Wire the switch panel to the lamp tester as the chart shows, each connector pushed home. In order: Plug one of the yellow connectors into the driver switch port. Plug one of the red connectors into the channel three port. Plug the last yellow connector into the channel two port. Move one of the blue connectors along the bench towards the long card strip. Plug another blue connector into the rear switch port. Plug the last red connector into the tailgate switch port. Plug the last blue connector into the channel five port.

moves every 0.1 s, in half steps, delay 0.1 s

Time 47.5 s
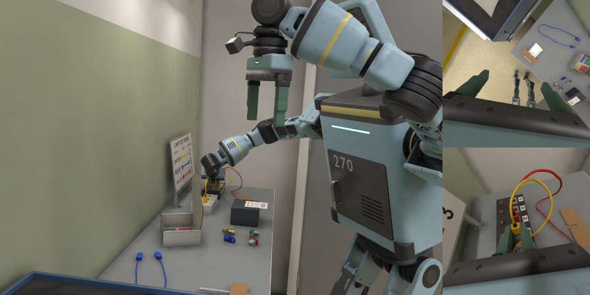C509 R504619698513558580599501483017e562549663 L526520435499600500467499594110e594499419

R500518500
hold
hold
R499530502494500501500
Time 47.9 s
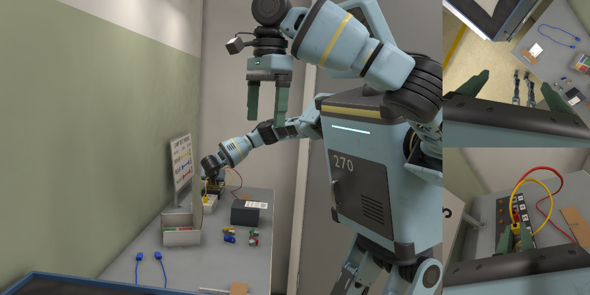C509 R504620698513557581599501483017e562549662 L526520435499600501467499594110e593499419

R499546502493500500500
R499546502491498499500
hold
hold
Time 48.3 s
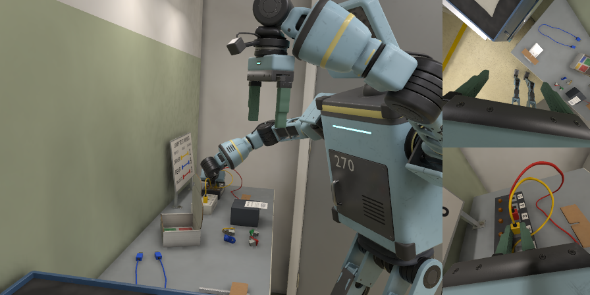C509 R504622698514557581598501483017e562551662 L527520435499600501467499594110e594499419

hold
R499516502493498500500
R498500499496498500500
R498496499
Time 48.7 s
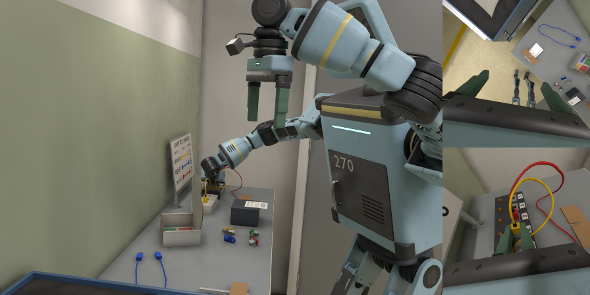C509 R504622698513558581599501483017e562550662 L526520436500600500467499594110e593500419

hold
hold
hold
R500496500500500500511
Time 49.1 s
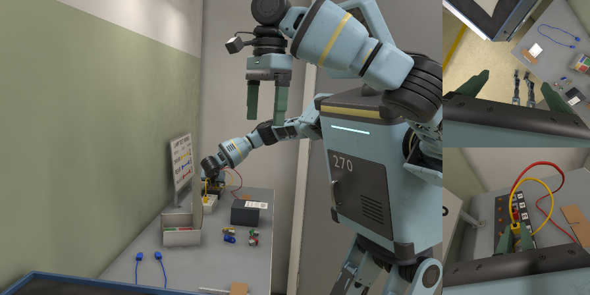C509 R504622698513559580599500483017e562550662 L526520436499600500467499594110e593499419

hold
hold
R500500500
hold
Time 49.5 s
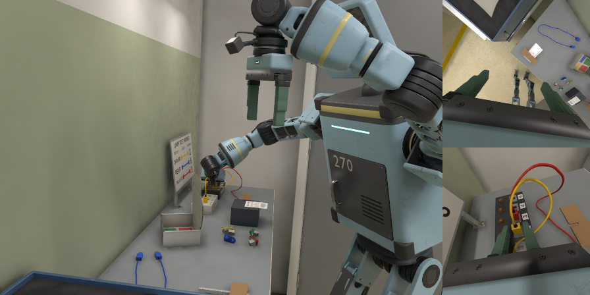C509 R504621698513558580599500483028e562549662 L526520436499600500467499594110e594499419

hold
hold
hold
R498482477
R493458455
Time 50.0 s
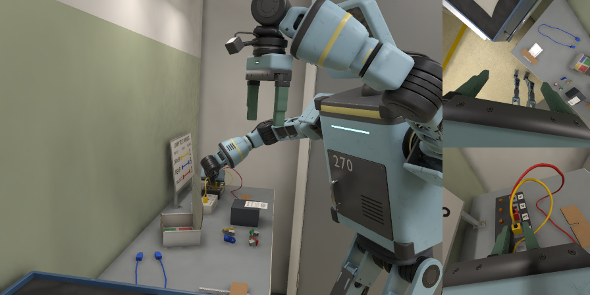C509 R504619697513559580599500483028e562549663 L526520436499600500467499594110e593499419

R493426444494500501500
R498404444485500502500
R503394443475500503500
R505394437466502505500
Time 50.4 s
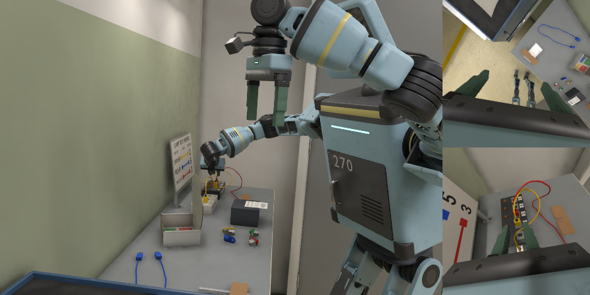C509 R503600684512567573599500484028e566539666 L526520436499600500467499594110e593499419

R507402422461502506500
R511416408461500506500
R514432393461500506500
R517442380461502506500
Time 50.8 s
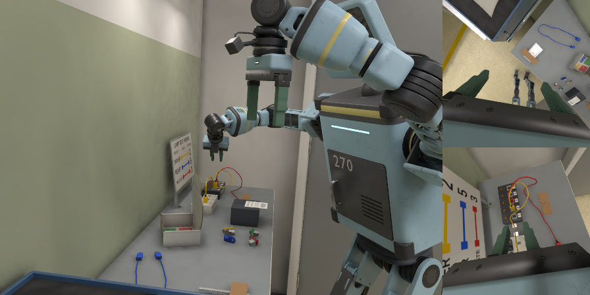C509 R505582664508586551599501484028e571531669 L526520436499600500467499594110e593499419

R517454373459502505500
R517464369459500505500
R518472367459500505500
R518476364459502505500
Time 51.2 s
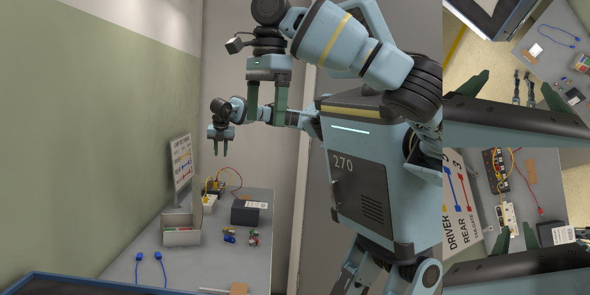C509 R509573637503597525599501484028e569532668 L526520436499600500467499594110e593499419

R518482364462502504500
R517484369466500505500e469512485
R515488391477500502500
R513492420488500500500
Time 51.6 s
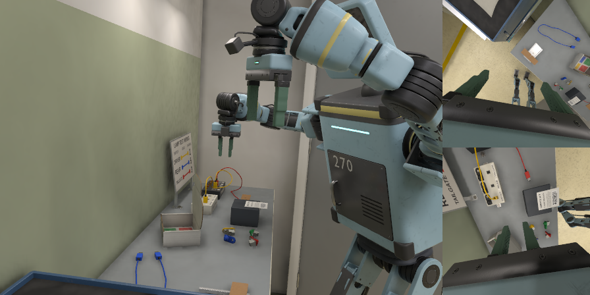C509 R513569610500600503599501484028e562535664 L526520436500600500467500594110e593500419

R507498455
hold
hold
hold
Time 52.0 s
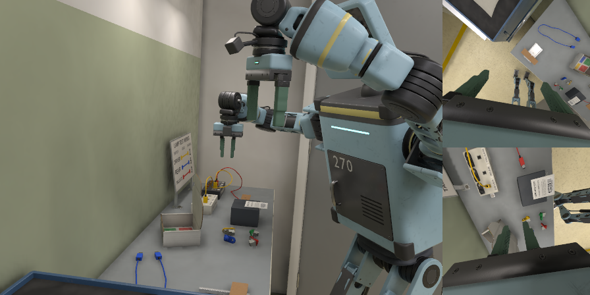C509 R514569605500600501599500484028e559536662 L526520436499600500467499594110e593499419

hold
hold
B503504501
B510510503
B518516506
